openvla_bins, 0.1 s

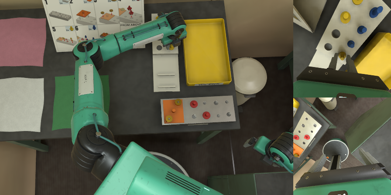R 411 202 1113, 0 26 97, 82 55 -15, 110. L 114 -242 1438, 0 27 96, 91 -40 11, 28. Base. Camera 2221, 0 -26 -97

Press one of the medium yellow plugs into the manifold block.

128 128 128 128 128 128 255 128 128 128 128 128 128 64 128 128 128
